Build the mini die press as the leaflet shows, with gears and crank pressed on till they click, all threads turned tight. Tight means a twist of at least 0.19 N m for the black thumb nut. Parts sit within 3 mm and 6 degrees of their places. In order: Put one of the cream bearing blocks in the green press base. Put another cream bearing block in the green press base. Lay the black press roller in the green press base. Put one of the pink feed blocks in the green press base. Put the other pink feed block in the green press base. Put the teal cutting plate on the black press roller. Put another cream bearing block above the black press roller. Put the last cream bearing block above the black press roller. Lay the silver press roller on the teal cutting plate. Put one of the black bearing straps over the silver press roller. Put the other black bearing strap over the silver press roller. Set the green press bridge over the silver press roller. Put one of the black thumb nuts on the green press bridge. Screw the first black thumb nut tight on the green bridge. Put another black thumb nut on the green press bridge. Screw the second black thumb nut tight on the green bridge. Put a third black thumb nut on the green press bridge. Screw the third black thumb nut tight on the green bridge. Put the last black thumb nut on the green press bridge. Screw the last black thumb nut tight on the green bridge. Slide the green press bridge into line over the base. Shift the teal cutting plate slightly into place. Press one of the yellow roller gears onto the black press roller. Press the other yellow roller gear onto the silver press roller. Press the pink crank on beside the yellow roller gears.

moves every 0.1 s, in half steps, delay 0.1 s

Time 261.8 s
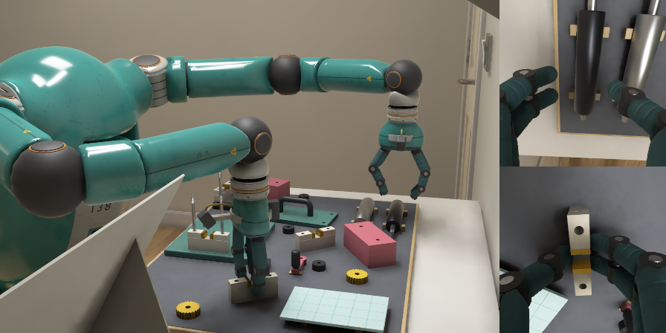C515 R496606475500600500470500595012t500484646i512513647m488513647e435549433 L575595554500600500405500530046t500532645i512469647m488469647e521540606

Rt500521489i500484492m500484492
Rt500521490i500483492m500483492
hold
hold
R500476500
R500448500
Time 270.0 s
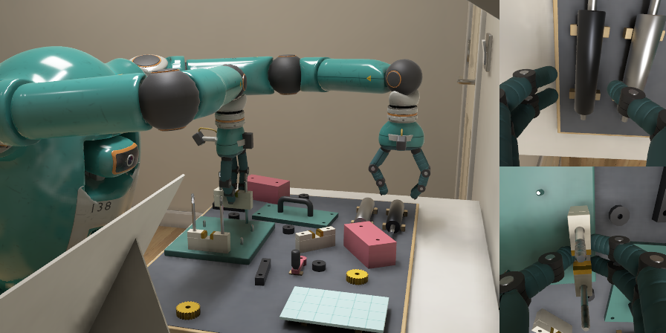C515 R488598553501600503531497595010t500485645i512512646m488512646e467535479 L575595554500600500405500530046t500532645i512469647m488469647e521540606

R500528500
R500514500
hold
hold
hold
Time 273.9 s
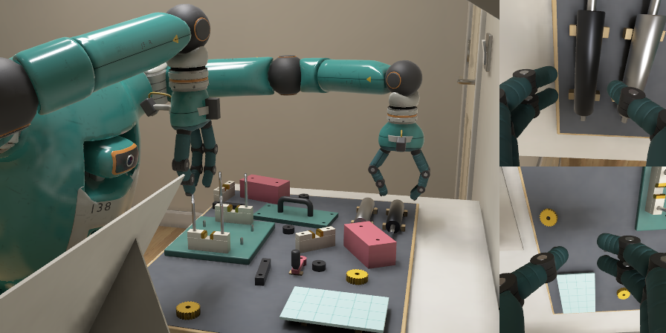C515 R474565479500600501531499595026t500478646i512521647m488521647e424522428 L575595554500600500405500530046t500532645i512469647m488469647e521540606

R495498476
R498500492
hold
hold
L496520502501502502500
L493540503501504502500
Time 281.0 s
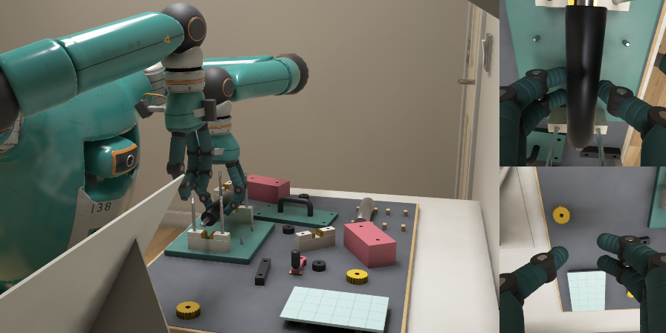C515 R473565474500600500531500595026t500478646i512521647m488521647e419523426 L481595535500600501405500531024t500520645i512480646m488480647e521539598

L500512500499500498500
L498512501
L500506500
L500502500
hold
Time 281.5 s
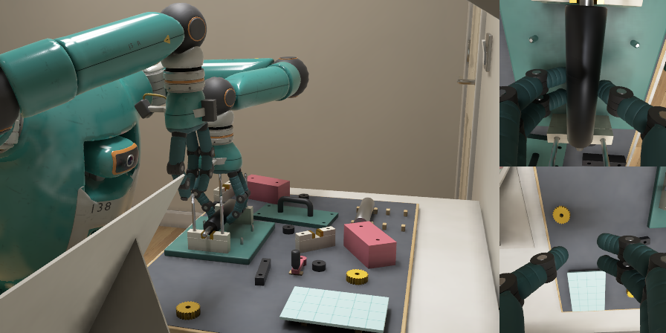C515 R473565474500600500531500595026t500478646i512521647m488521647e419523426 L482599535500600501405500531024t500520645i512480646m488480647e521541599

hold
L500506500
L500512500
L500510500
hold
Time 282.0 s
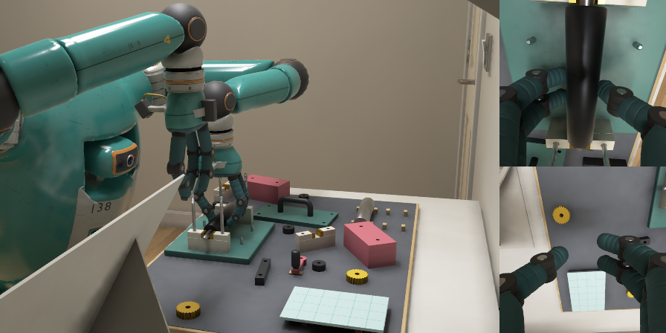C515 R473565474500600500531500595026t500478646i512521647m488521647e419523426 L482601535500600501405500532024t500520645i512480646m488480647e521542599

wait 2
L500500500t500487495i500511496m500511496
Lt500499500i500501500m500501500
Lt500501500i500499500m500499500
Lt500502500i500497500m500497500
Lt500503500i500496500m500496500
Lt500508500i500492500m500492500
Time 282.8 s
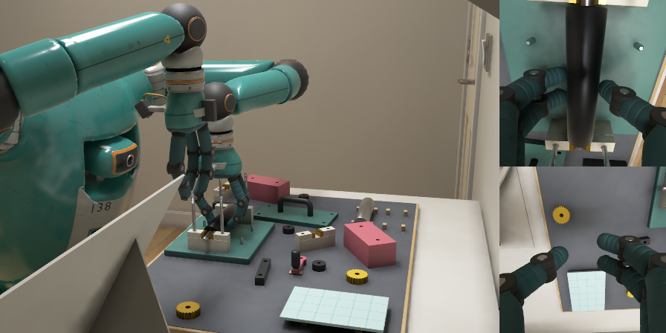C515 R473565474500600500531500595026t500478646i512521647m488521647e419523426 L482601535500600501405500532030t500524645i512476647m488477647e521542599

hold
Li500496500
hold
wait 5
L500502500
hold
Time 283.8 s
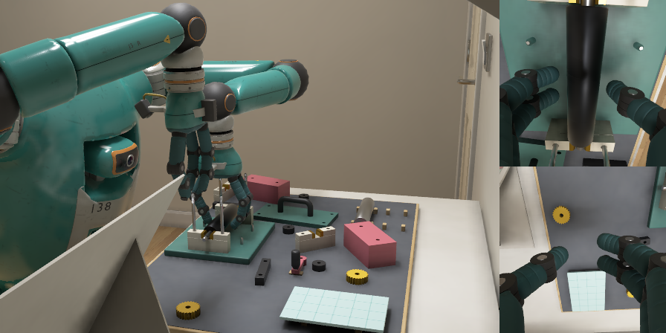C515 R473565474500600500531500595026t500478646i512521647m488521647e419523426 L482601535500600501405500531044t500531645i512470647m488470647e521542599

hold
hold
L500472500
L500444500
L504422498500496500500
L509418496500490500500t500504500i500496500m500496500
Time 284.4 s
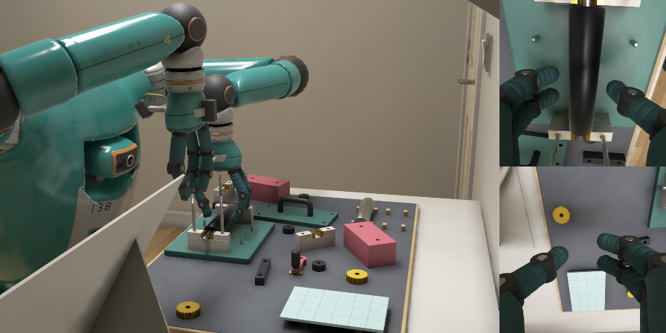C515 R473565474500600500531500595026t500478646i512521647m488521647e419523426 L482594535501600501405500531044t500531645i512470647m488470647e520536599

L524442491500478500500t500512500i500487500m500488500
L539476489501468502500t500520500i500480500m500480500
L545498488500462500500t500525500i500475500m500475500
L547504487500460500500t500525500i500473499m500473499e500494509
L545506488500462500500t500523500i500475499m500477499
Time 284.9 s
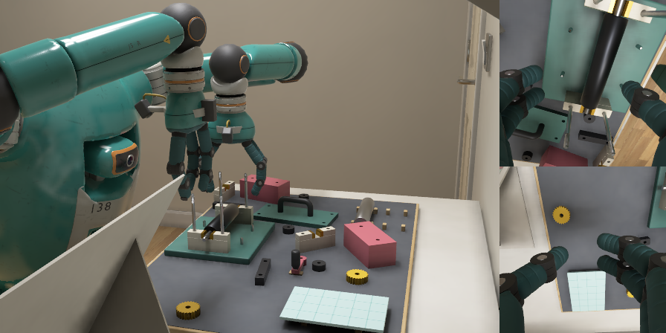C515 R474565474500600500531500595026t500478646i512521647m488521647e419523426 L490584533500600501400500506090t500554646i512447648m488447648e520532601

L545506488499462498500i500484499m500484499
L544508486499462498500t500508499
L546508485499462498500
L545508488500462500500
L545506488500462500500t500501500
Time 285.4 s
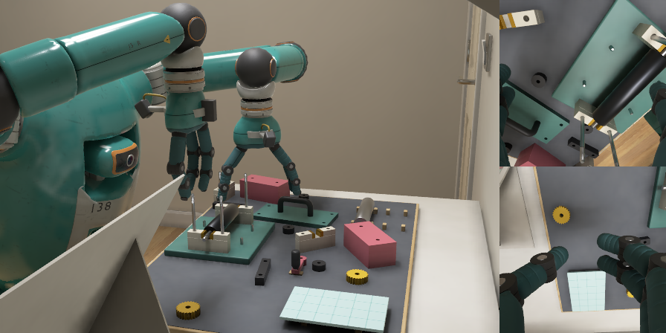C515 R473565474500600500531500595026t500478646i512521647m488521647e419523426 L503586529500600501404500471126t500573645i512427646m488426646e520533601

L544506486499462498500
L544506486499462498500
L545506488500462500500
L545506488500462500500
L544508486499462498500
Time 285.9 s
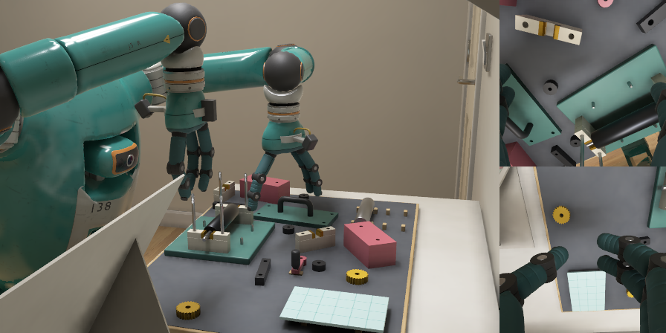C515 R473565474500600500531500595026t500478646i512521647m488521647e419522426 L515587525499600501421500439126t500574645i512427646m488426647e520534599

L544508486499462498500
L545506488499462498500
L545506488499462498500
L544506486500462500500
L544506486500462500500
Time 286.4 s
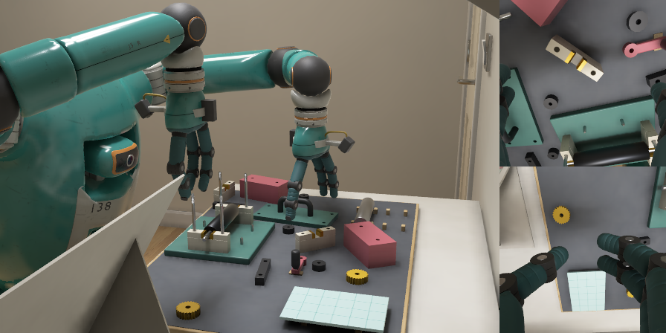C515 R473565474500600500531500595026t500478646i512521647m488521647e419522426 L527589522500600501448501415126t500574645i512427646m488426647e520535595

L542506487499462498500
L542506487499462498500
L545506488499462498500
L545506488499462498500
L547506487499462498500
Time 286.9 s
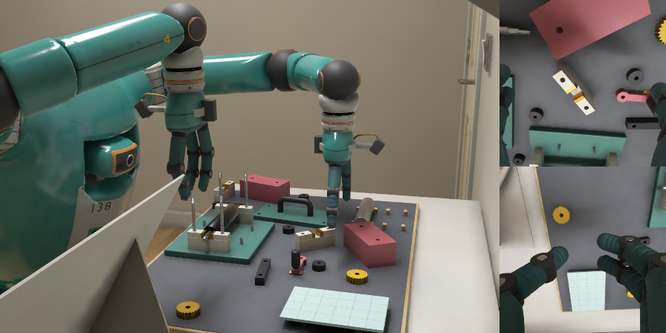C515 R473565474500600500531500595026t500478646i512521647m488521647e419522426 L539591518500600501481500402126t500574645i512427646m488427647e519536589

L544506486500462500500
L544504486500462500500
L542504487499462498500
L537506489499468498500
L527506492499476498500
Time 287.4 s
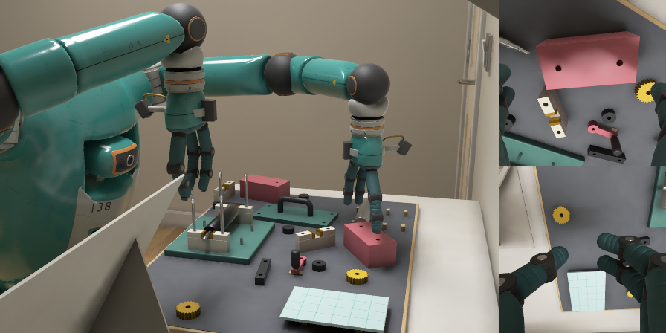C515 R473565474500600500531500595026t500478646i512521647m488521647e419522426 L551593515500600500516500401126t500574645i512427646m488427647e517537580

L515502495499486498500
hold
hold
hold
L501516502500502500500
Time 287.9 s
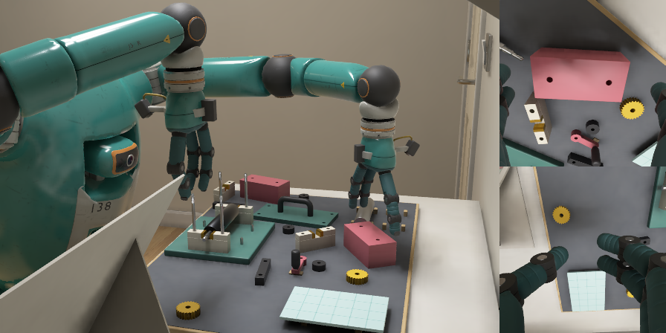C515 R473565474500600500531500595026t500478646i512521647m488521647e419522426 L553593514500600500525500403126t500574645i512427646m488427647e517537579

L502532504
L502538504503502501500
L503532501
L500528500
L500526500
